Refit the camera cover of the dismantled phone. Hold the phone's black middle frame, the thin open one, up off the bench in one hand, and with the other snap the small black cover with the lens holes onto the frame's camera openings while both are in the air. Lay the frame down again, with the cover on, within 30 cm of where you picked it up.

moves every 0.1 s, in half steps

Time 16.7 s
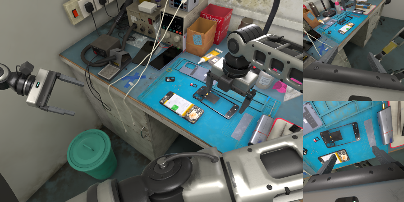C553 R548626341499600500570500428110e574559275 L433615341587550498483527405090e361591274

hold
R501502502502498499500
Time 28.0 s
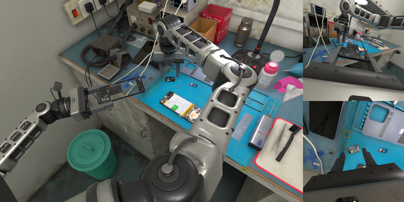C553 R507643389500600500599500486052e543591327 L455624352596500529529500404073e375622269

R500500500
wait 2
R500504500
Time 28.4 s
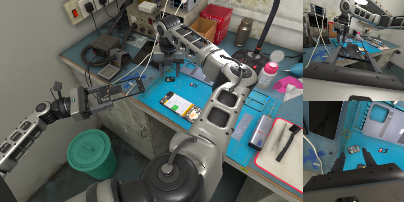C553 R507643389500600500599500486052e543591327 L455624352596500529529500404073e375622269

R500512500500498500500
R502520499500496500500
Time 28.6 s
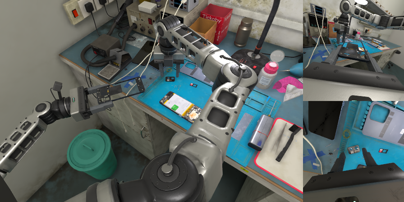C553 R507644389500600500599500487052e543591327 L455624352596500529529500404073e375622269

R503524501500494500500
R501522502
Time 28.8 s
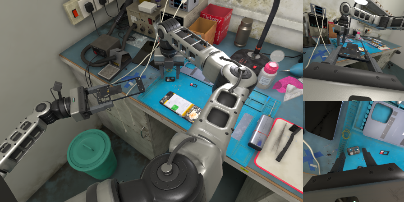C553 R507646389500600500599500489052e543592327 L455624352596500529529500404073e375622269

R500518500
R499514498
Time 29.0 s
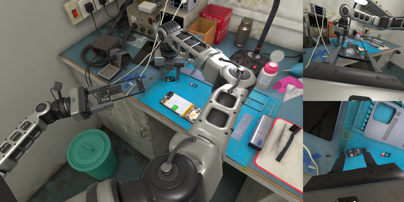C553 R507648389500600500599500489052e543593327 L455624352596500529529500404073e375622269

R500508500
hold
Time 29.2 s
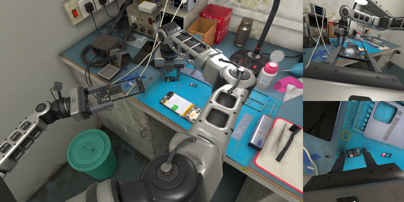C553 R507649389500600500599500489052e543593327 L455624352596500529529500404073e375622269

R500504500500500500460
R500504500500500500460
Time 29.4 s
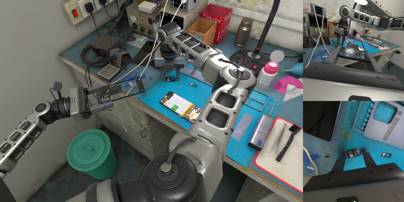C553 R507649389500600500599500489050e543593327 L455624352596500529529500404073e375622269

R500504500500500500461
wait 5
R500500500
R500494500
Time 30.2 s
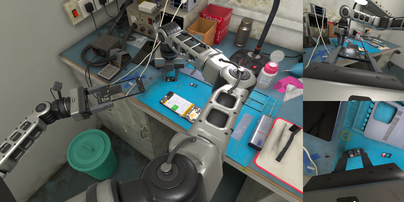C553 R507649389500600500599500489039e543593327 L455624352596500529529500404073e375622269

R497480499500502500500
R496466498500506500500
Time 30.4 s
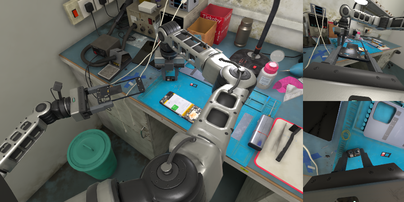C553 R507647389500600500599500489039e543593327 L455624352596500529529500404073e375622269

R490456492500514500500
R485450489500522500500e506478498
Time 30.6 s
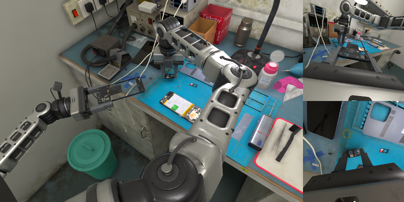C553 R506643388500600500599500484039e543591327 L455624352596500529529500404073e375622269

R479444483500530500500
R475444481500536500500
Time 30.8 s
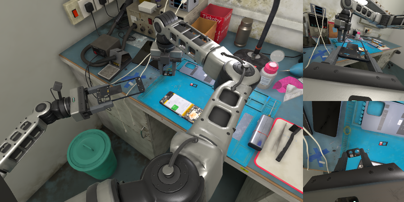C553 R504637387500600500597500474039e544589327 L455624352596500529529500404073e375622269

R471444479500538500500
R471444479498538501500
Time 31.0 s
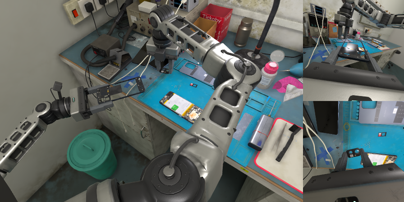C553 R501631385500600501592500461039e543587327 L455624352596500529529500404073e375622269

R473442478498538501500
R473444478500540500500
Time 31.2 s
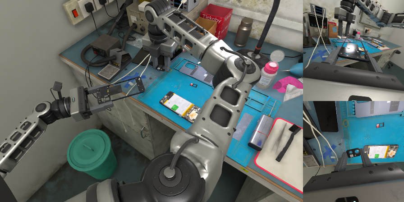C553 R498625382500600500586500448039e543586328 L455624352596500529529500404073e375622269

R473450478500540500500
R471460479500540500500
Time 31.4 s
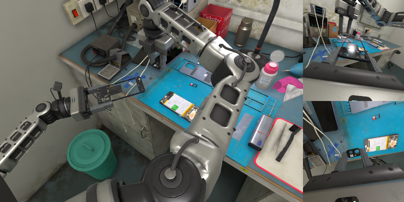C553 R495619380500600501577500436039e542585329 L455624352596500529529500404073e375622269

R471474479498540501500
R471484479498540501500
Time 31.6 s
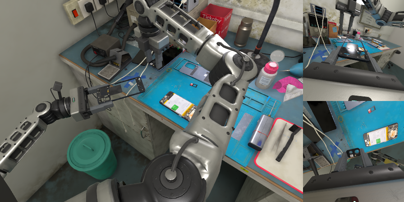C553 R492616377500600500567500425039e541584329 L455624352596500529529500404073e375622269

R473494478500540500500e493496505
R473500478500540500500e499484503
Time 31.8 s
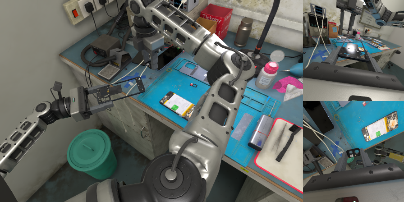C553 R489615375500600500555500416039e540584330 L455624352596500529529500404073e375622269

R473502478500538500500 Le497496502
R474502479500540500500
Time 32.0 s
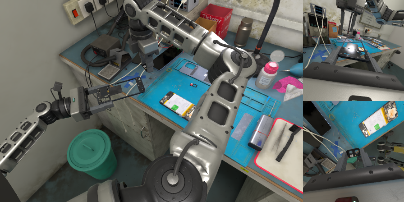C553 R486616373500600500543500410039e540582330 L455624352596500529529499404073e374622269

R471502479500540500500
R471504479498540501500
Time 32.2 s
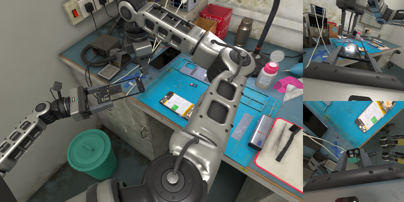C553 R483616370500600501529501404039e539582330 L455624352596500529529500404073e374621269

R473502478498538501500
R473502478500538500500
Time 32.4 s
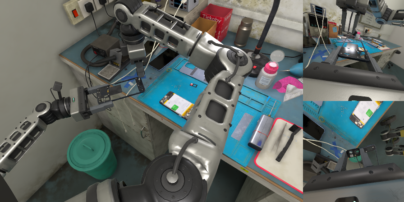C553 R480616368500600500515500401039e538582331 L455624352596500529529500404073e374621269

R473502478500540500500e492492506
R471502479500540500500e489492505
